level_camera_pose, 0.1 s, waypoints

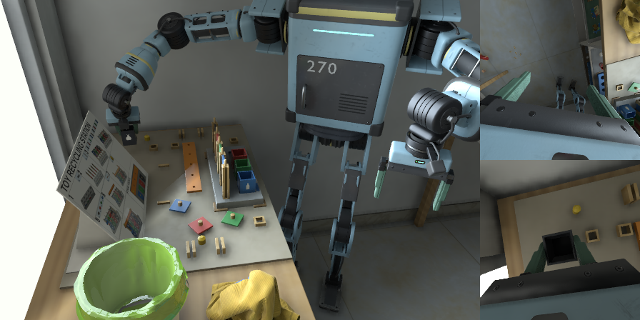R -422 669 1255, -8 87 48, 98 -2 19, 49. L 367 503 641, 0 100 0, -94 0 35, 110. Base. Camera 771, 0 54 84, 100 -1 0
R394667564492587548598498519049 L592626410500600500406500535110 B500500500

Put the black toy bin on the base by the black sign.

R412657563490587549598500520039 B500499500
